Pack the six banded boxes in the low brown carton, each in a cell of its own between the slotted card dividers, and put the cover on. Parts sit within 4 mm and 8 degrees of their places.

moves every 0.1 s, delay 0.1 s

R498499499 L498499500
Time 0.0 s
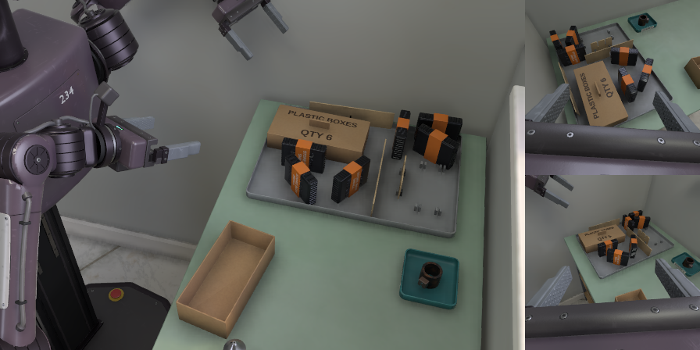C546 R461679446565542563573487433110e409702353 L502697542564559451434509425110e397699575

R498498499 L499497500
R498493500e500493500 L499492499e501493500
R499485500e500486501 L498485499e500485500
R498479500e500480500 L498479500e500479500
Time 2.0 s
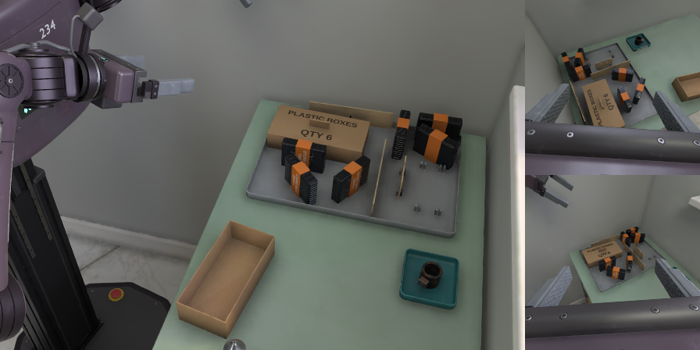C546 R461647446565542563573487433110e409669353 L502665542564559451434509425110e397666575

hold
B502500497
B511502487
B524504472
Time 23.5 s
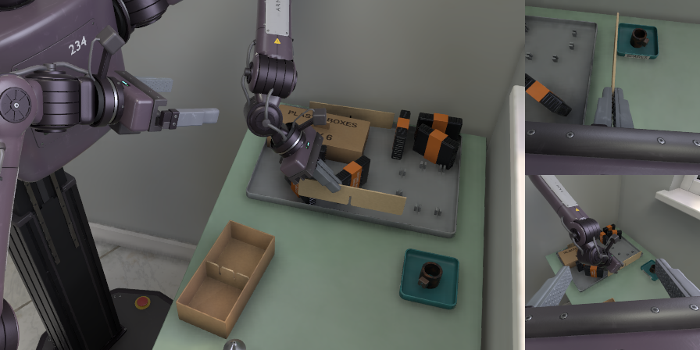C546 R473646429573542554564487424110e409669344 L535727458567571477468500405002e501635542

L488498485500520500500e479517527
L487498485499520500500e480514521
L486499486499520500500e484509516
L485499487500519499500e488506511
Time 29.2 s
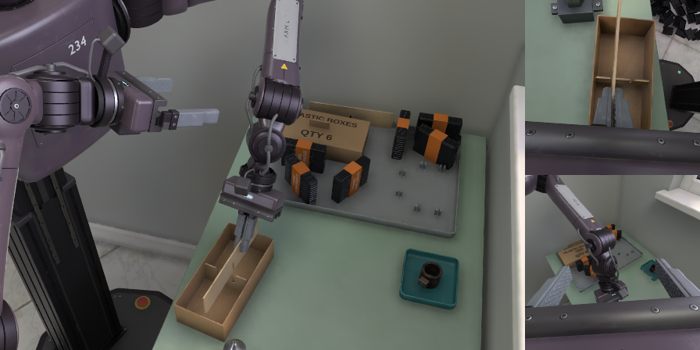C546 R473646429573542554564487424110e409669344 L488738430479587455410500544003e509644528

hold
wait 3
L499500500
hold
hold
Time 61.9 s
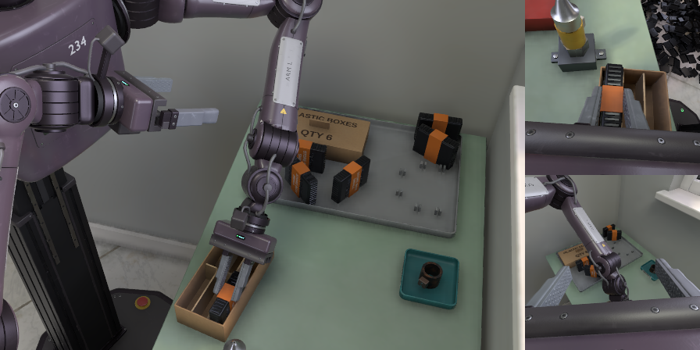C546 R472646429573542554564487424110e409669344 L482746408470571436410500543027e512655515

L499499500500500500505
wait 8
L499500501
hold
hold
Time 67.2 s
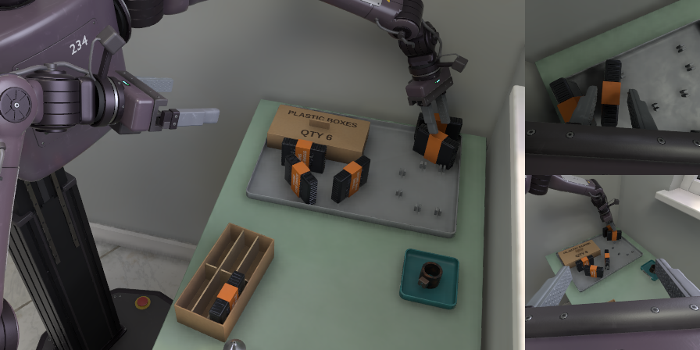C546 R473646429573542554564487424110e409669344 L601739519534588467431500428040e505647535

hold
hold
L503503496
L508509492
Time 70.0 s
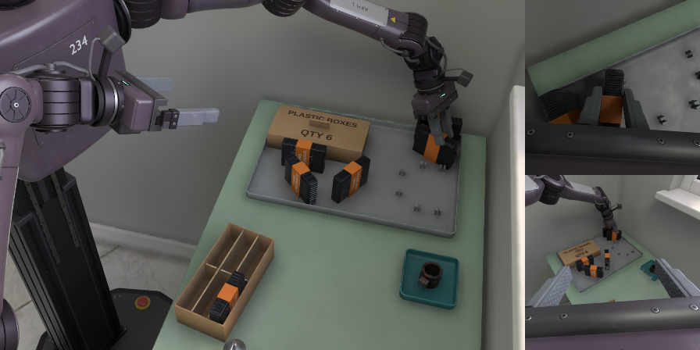C546 R473646429573542554564487424110e409669344 L605743516534588468431501427027e508652528

L489457493499503500500
L479457486499505500500
L468468477499508499500
L460482470499511499500
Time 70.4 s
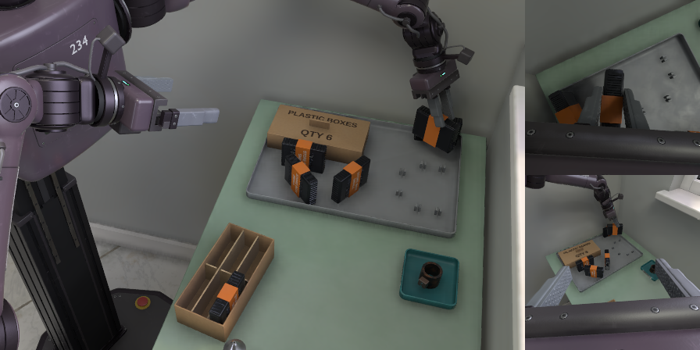C546 R472646429573542554564487424110e409669344 L597727510533588465426501433027e501641542

L456491466499512499500
L456494465499512499500
L455494466498512499500
L455493466498513499500
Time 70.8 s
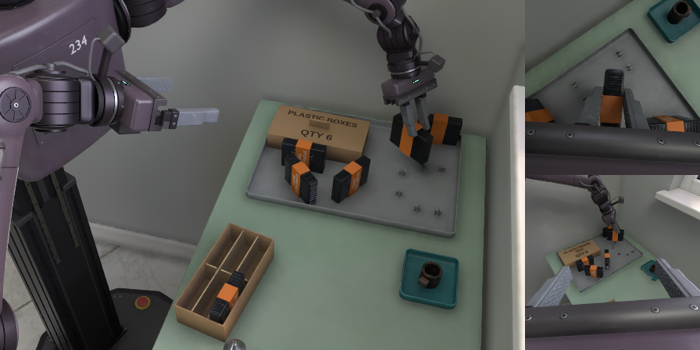C546 R473646429573542554564487424110e409669344 L578724495528586458415501447027e492641552

L455494466499513499500
L455494466499512499500
L455494467498512499500
L456494467498512499500
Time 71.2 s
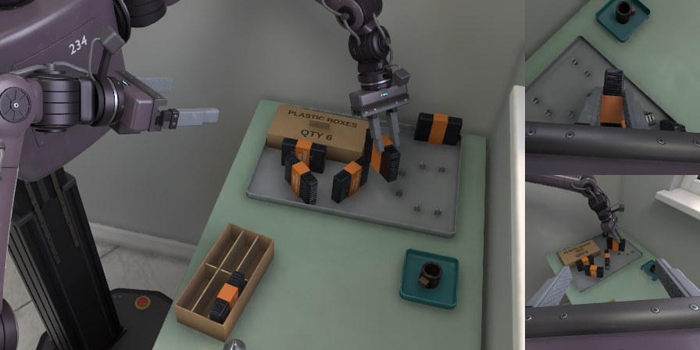C546 R473646429573542554564487424110e409669344 L559721480521585452407503464027e486641557

L456494467499512499500
L455494466499512499500
L455494467499512499500
L455494467499512499500
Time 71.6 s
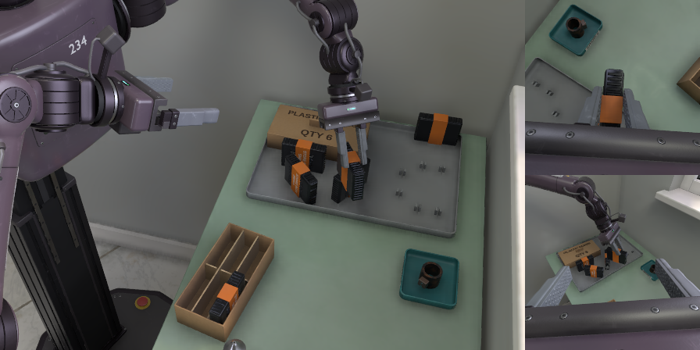C546 R473646429573542554564487424110e409669344 L540719465513584448402504482027e485641558

L455494467498512499500
L455494467498512499500
L456493467499512499500
L456493467499512499500
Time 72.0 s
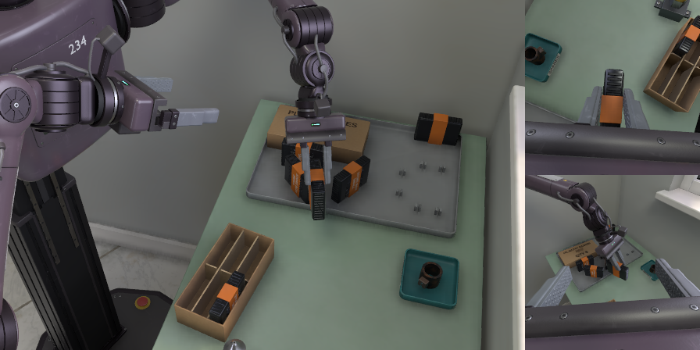C546 R473646429573542554564487424110e409669344 L520717450505583444400506500027e488641555

Re500501501 L455494468499512499500e518496484
L455494468498512499500e520495480
L456493467498512499500e522495476
L454495468499512499500e525495470
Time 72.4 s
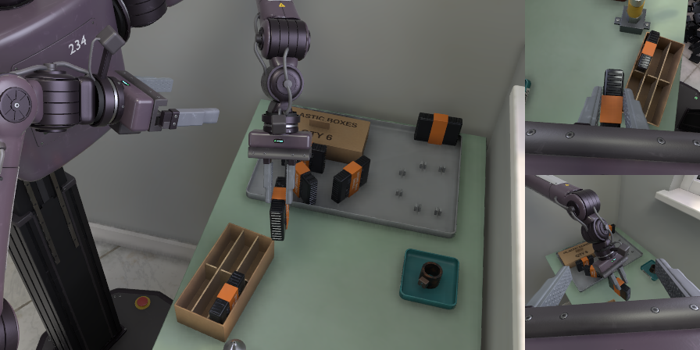C546 R473646429573542554564487424110e409669344 L501715435495582443402507518027e497640547

L455494468499512498500e526493466
L456495468499512499500e526493461
L459501470499511499500
L464507475499510499500
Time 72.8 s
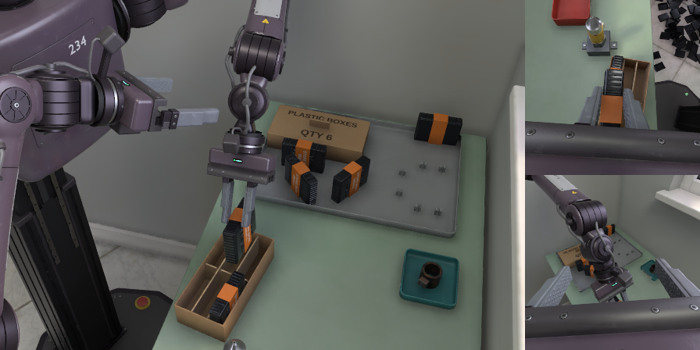C546 R473646429573542554564487424110e410669344 L482714421487581444407510536027e508637531

L475515484499506500500
L488519493499503500500
L496512499
L499503501
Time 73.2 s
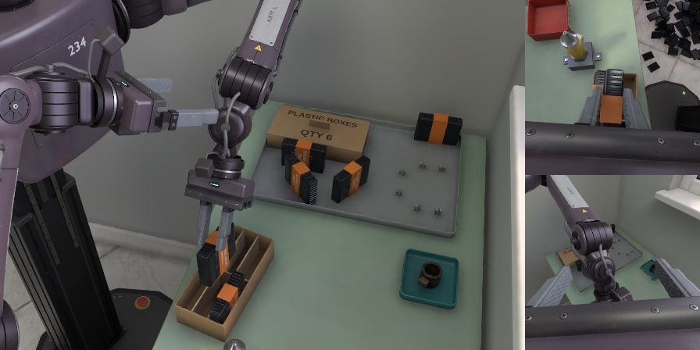C546 R472646429573542554564487424110e410669344 L476720416483581443410510542027e511640523

L499500501
hold
hold
hold
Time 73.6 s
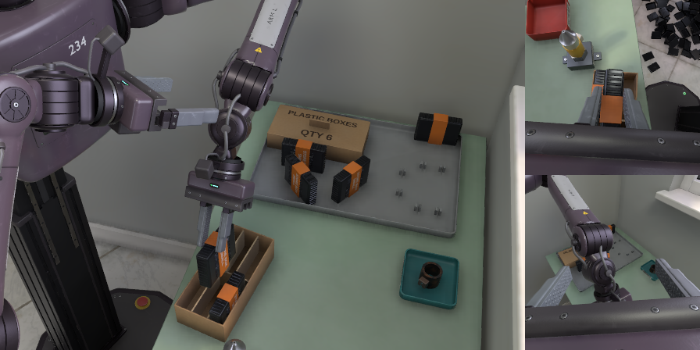C546 R472646429573542554564487424110e410669344 L476720416483581443410510541027e511640523

L500500501
L500500501
hold
L499500500
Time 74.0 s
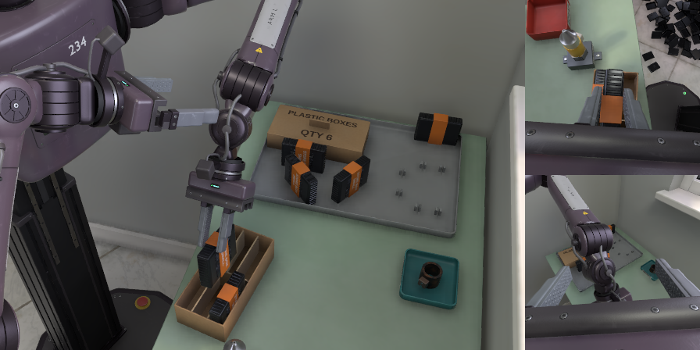C546 R473646429573542554564487424110e410669344 L476721417483581443410510541027e511641523

hold
L499499500
L493499499
L483499496
L475500494
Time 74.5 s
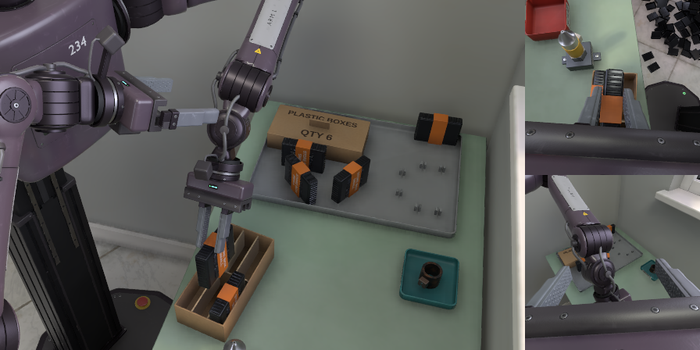C546 R473646429573542554564487424110e410669344 L473721416483581443410510541027e512641521

L474500494
L480504495e504501481
L490511498
L497514500
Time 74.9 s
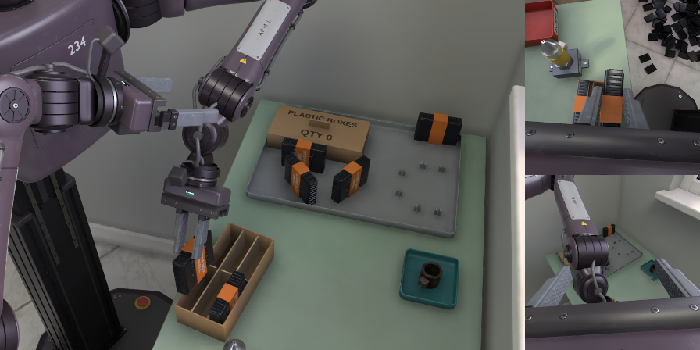C546 R472646429573542554564487424110e410669344 L465723413484581444410510541027e514642513

L499515501
L500513501
L499510501
L497507501
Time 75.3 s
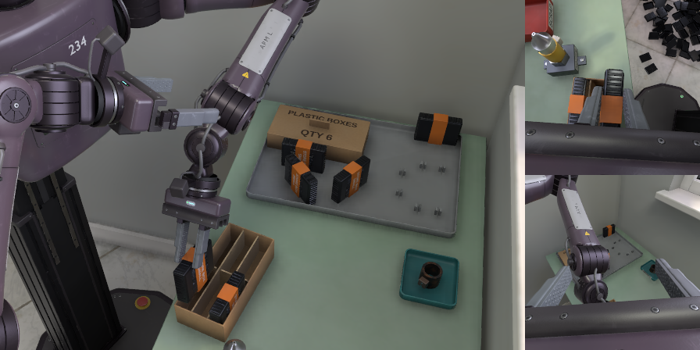C546 R473646429573542554564487424110e410669344 L465729414483581444410510541027e514646513

L496503501
L497502502
L498504502
L501504502501500501500
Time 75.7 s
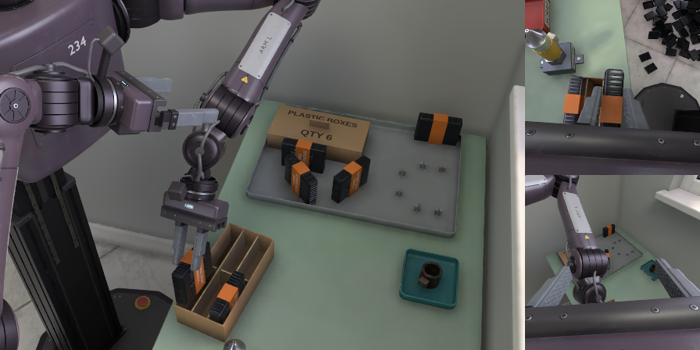C546 R472646429573542554564487424110e410669344 L464731414483581443410510541027e514647513

L503503503502500503500
L503502502502500504500
L503502500503501504500
L502504498505501502500
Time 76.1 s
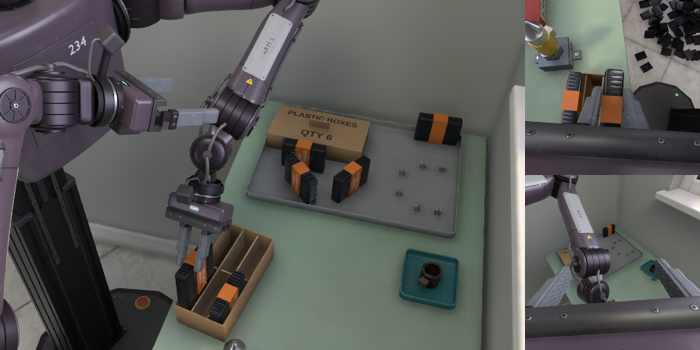C546 R472646429573542554564487424110e410669344 L466733415479582447409504542027e514647513

L500506496506500501500
L499511495507500499500
L497516495506500498500
L497519497504500498500
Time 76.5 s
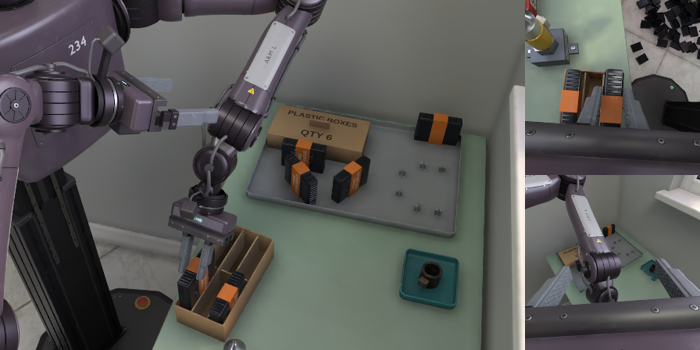C546 R473646429573542554564487424110e410669344 L466738412479587455410500543027e515648504

L498519499503500498500
L499516500
L499511501
L499506501500500500500
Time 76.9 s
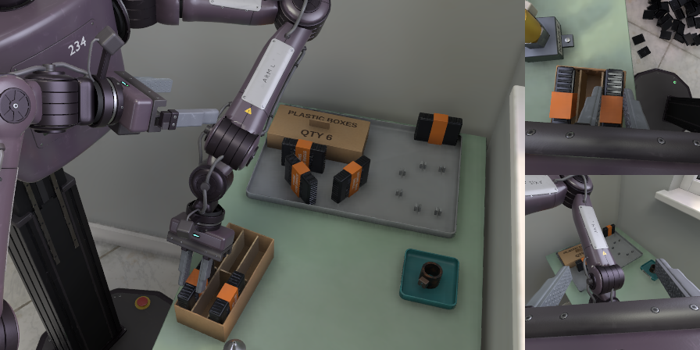C546 R472646429573542554564487424110e410669344 L465745412480588457410500543027e515651500

hold
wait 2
L499500500500500500510
L499500500500500500505
hold
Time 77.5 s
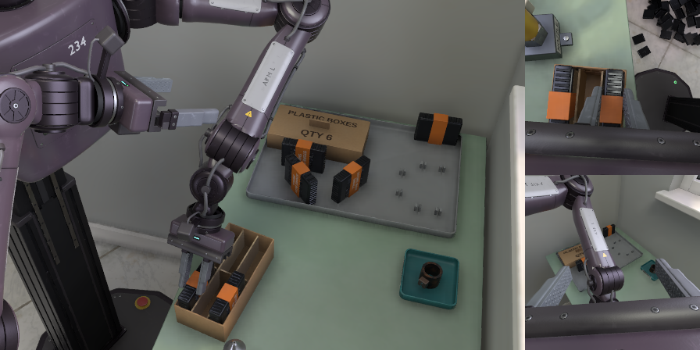C546 R472646429573542554564487424110e410669344 L465746412480588457410500543027e515652499

hold
hold
hold
hold
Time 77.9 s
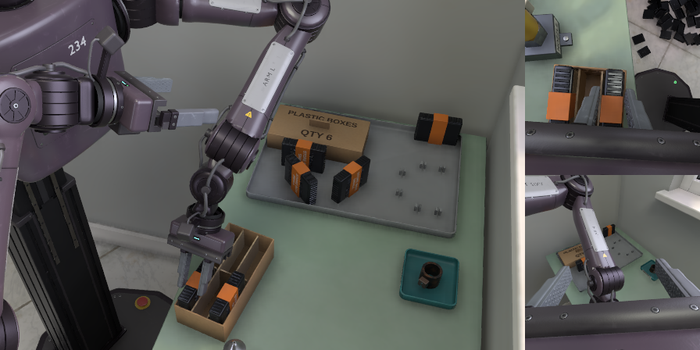C546 R472646429573542554564487424110e410669344 L465746412480588457410500543032e515652499

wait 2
L500484501e501489500
L502470503500499500515
L514473513499494499500
L528482525498489499500
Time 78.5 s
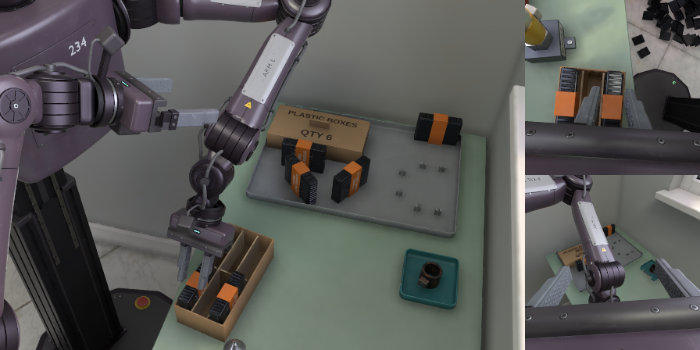C546 R472646429573542554564487424110e410669344 L467738413481588457409500541032e515646505

L536491532498486499500
L539497534498484498500
L541499534497484498500
L540500534497484499500e475497552
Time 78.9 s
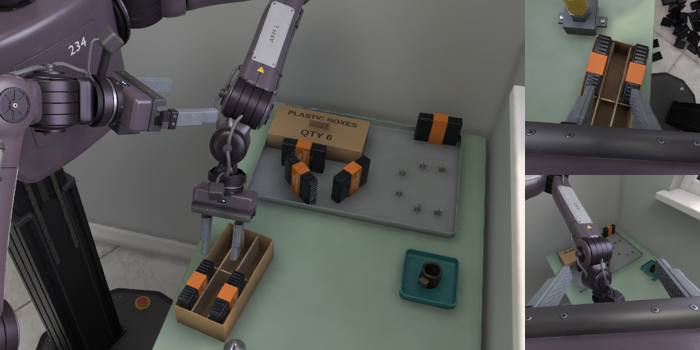C546 R473646429573542554564487424110e410669344 L483735427493587451402504520047e508644530

L539500534498484499500e473497545
L539500534498484498500e472497540
L539500534498485498500
L540499534497485498500
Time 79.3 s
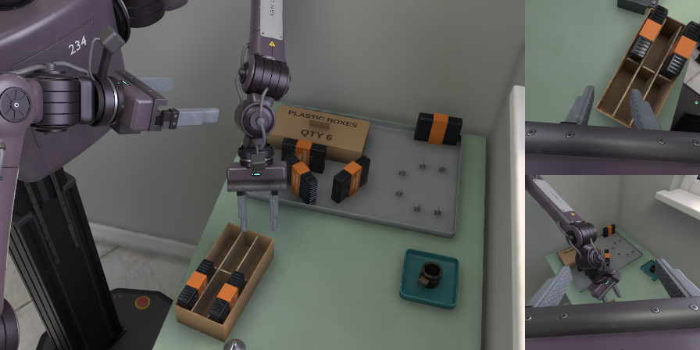C546 R473646429573542554564487424110e409669344 L501735443508585447400506495047e495643549

L541499535497484498500
L539500535498484499500
L539499534498484498500
L539499534498484498500
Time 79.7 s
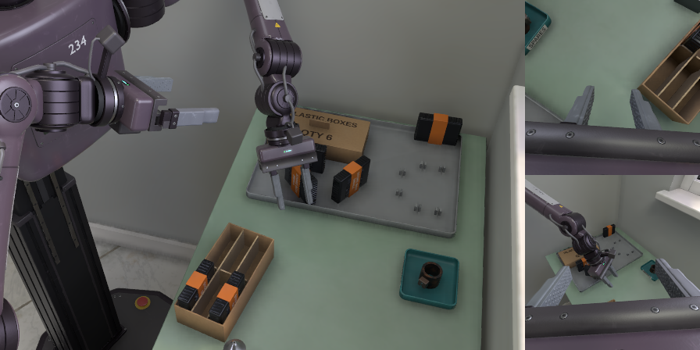C546 R473646429573542554564487424110e409669344 L520735458522582448405507471047e482643560

L540499535498484498500
L539499535497484498500e485501508
L539498535497484498500e488503506
L539499535498484499500
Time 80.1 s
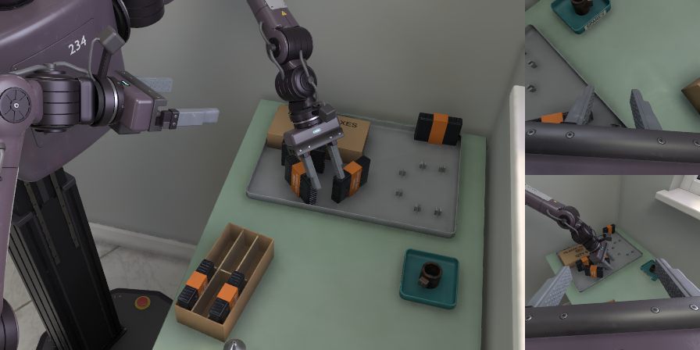C546 R473646429573542554564487424110e409669344 L538735474537579452415508448047e475643564

L539499536498484499500
L539499536498484498500
L539499536497484498500
L538498535497484498500
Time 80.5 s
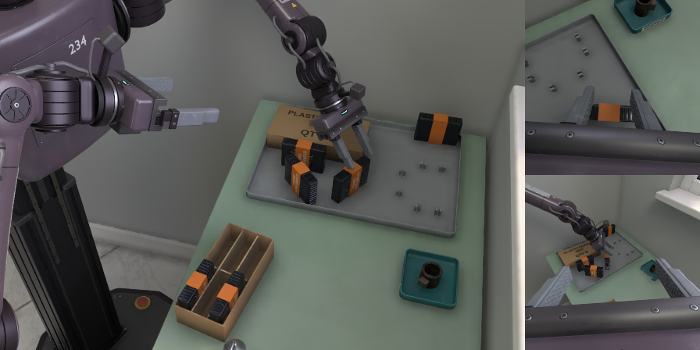C546 R473646429573542554564487424110e409669344 L556735491549577459430507429047e474642564

L539498536498484498500
L538498536498484498500e509502494
L538498536498484498500e511504493
L538498536498484498500
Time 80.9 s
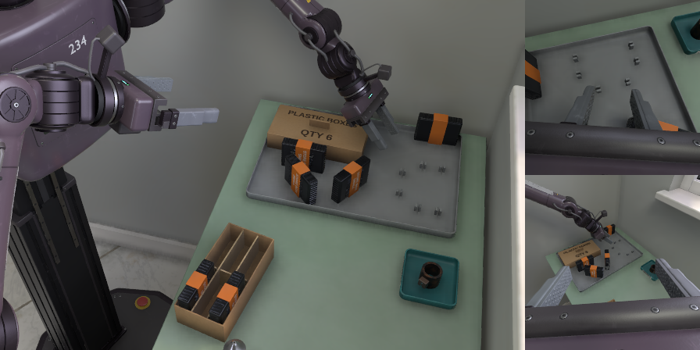C546 R473646429573542554564487424110e409669344 L574735507560574470450505413047e478643562

L538499536498484498500
L538499537498484498500
L537500537498485499500
L535502535498485499500
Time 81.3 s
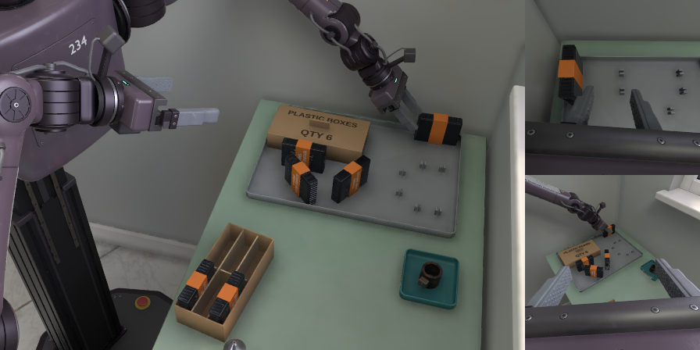C546 R473646429573542554564487424110e409669344 L591735524567572483473502404047e486643557

L526505526498488498500
L516509516499492499500
L506506507
L500500502500499499500
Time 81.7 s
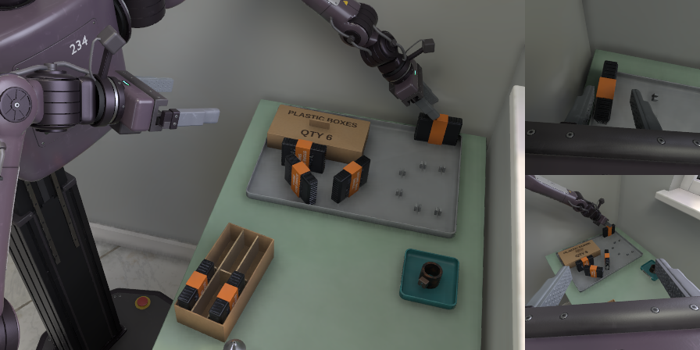C546 R473646429573542554564487424110e409669344 L602738534570571491488500401047e492644552

hold
hold
hold
L499499499
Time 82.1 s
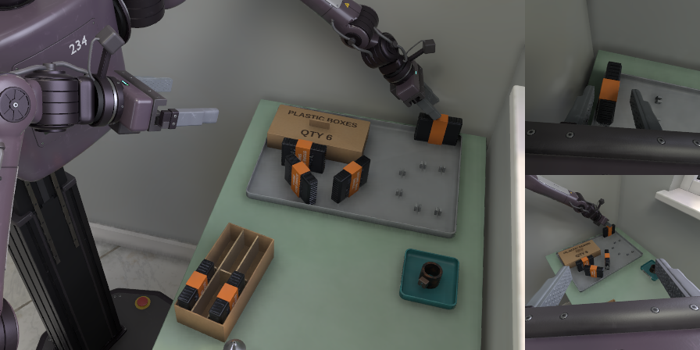C546 R472646429573542554564487424110e409669344 L602738534570570492488500401047e492644552

L503502499
L508507498
L510512497
L508515498
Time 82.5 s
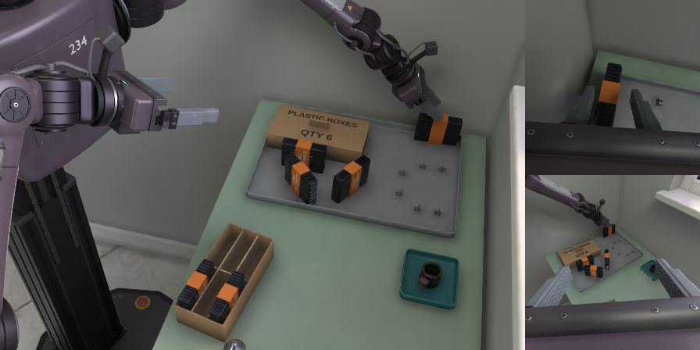C546 R473646429573542554564487424110e409669344 L605741534570570492488500401047e497646547

L505512499500500500496
L502506500
L499501500
L498499500
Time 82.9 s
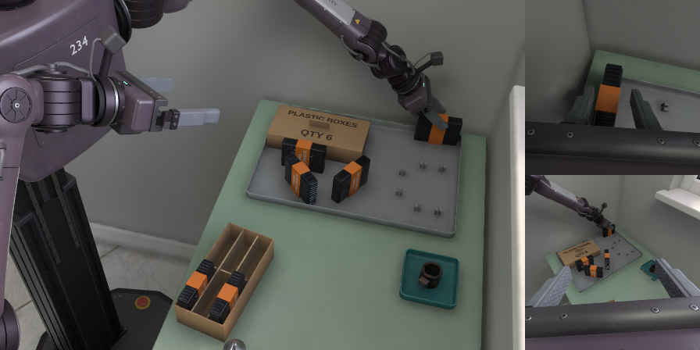C546 R473646429573542554564487424110e409669344 L608746533570571491488500401047e499648544

hold
L499498499500500500496
hold
L498498500500500500496
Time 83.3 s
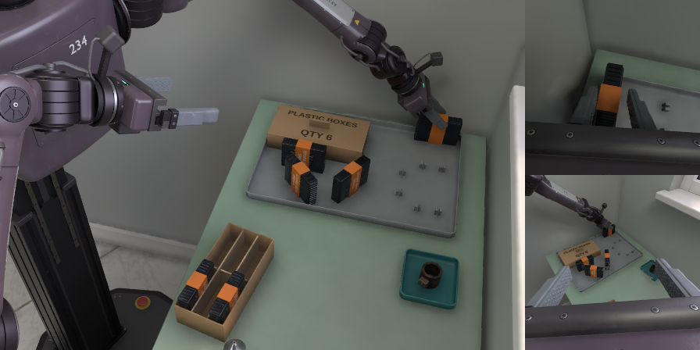C546 R473646429573542554564487424110e409669344 L608746533570571492488500401039e500648543

L498498500
L498498500500500500496
hold
L499499499500500500496
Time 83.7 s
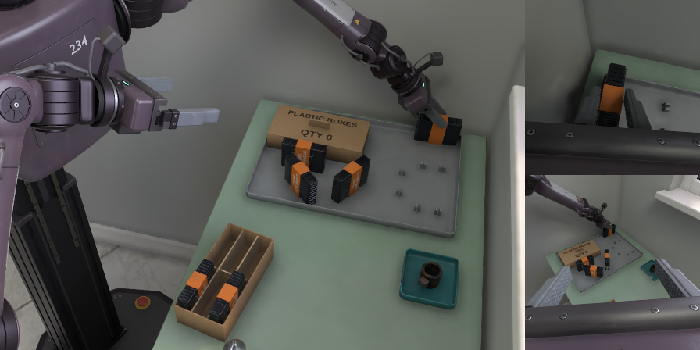C546 R473646429573542554564487424110e409669344 L608746533570571491488500401031e499648543

hold
L498498500500500500496
L498490501
L498476500500500500496
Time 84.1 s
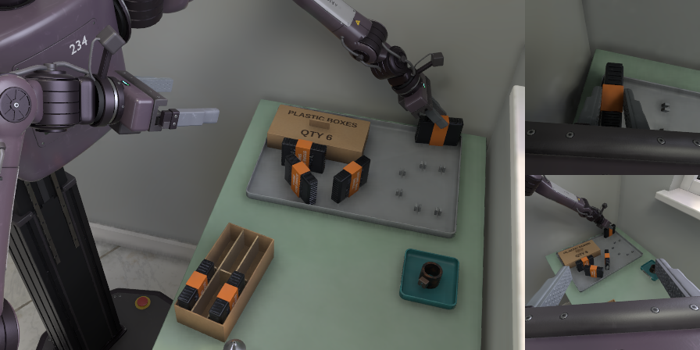C546 R473646429573542554564487424110e409669344 L608746533570571491488500401027e499648544

L492466494501503500500
L482465485501508500500
L473472475500512501500
L467483469500516502500
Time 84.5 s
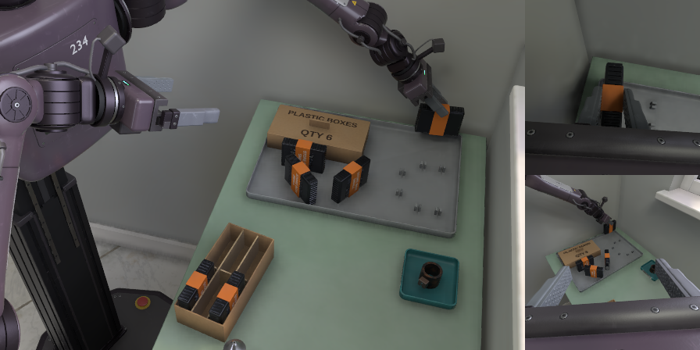C546 R473646429573542554564487424110e409669344 L603733529569571487480501402027e490643554

L464491465500518502500
L463494464500518501500
L462494464501518501500
L461493465501518502500
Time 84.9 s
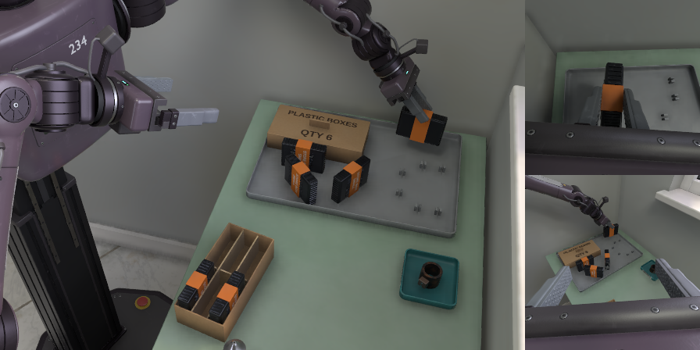C546 R473646429573542554564487424110e409669344 L588729514561573470455501411027e481642561

L461492465500518502500
L461493466500518502500
L461494466501518502500
L462493466501518502500
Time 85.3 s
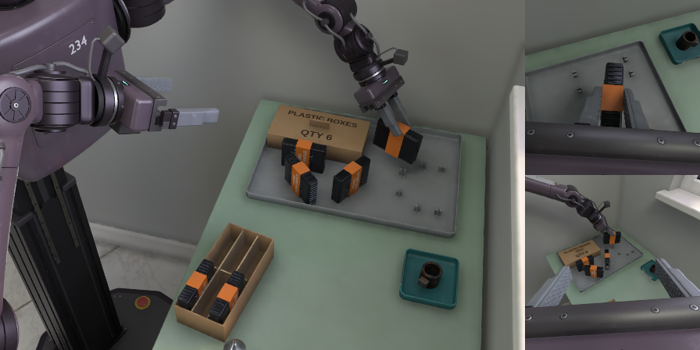C546 R472646429573542554564487424110e409669344 L571726498549575455432500426027e476642563

L462493466500518502500
L461493466500517502500
L461493466501517502500e503503498
L461492466501518502500
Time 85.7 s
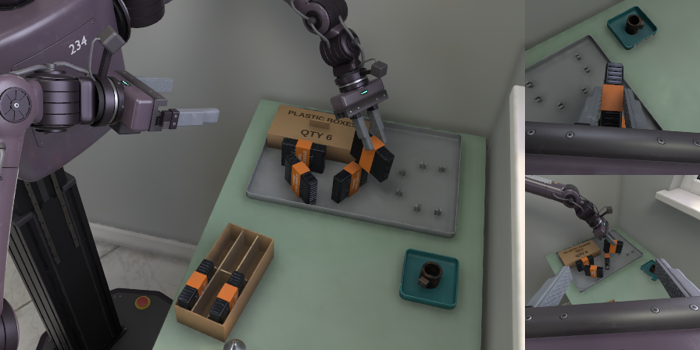C546 R473646429573542554564487424110e409669344 L554723483533577445415499447027e475642564

L461492467500518502500
L460494468500518502500
L461493467500518502500
L461492467501518502500
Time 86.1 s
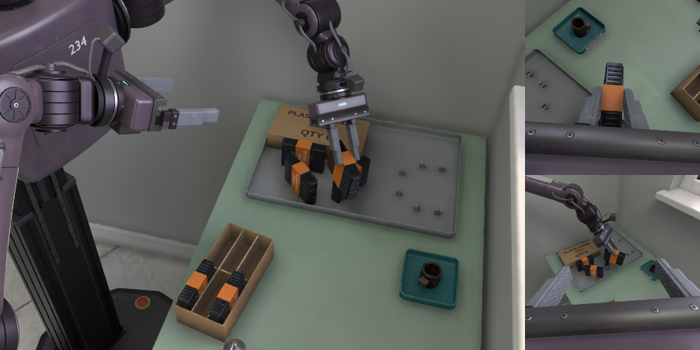C546 R473646429573542554564487424110e409669344 L537720468515578439404496472027e478641562

L460493468501517501500
L460493468500517501500
L460493468500518502500
L461492468501518502500
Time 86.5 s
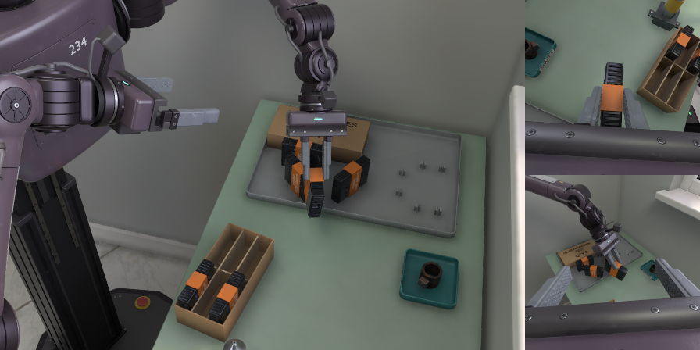C546 R473646429573542554564487424110e410669344 L520717454496579438400494499027e486642557

L462493469501518502500
L461492469501518502500e526498475
L462496470501517502500e527496471
L464503472500516501500
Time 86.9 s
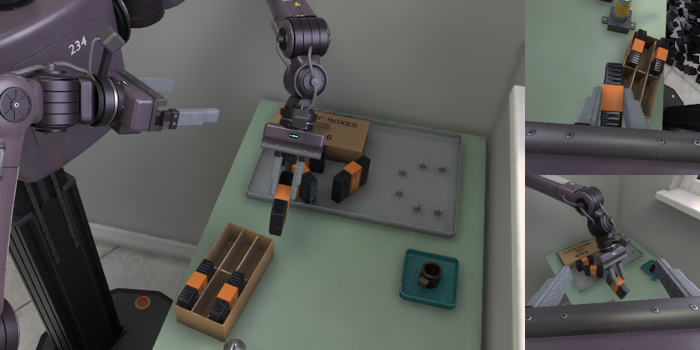C546 R473646429573542554564487424110e409669344 L504715440477579443404491526027e497641547

L472511479500512501500
L484517488500507501500
L493515496
L497507500
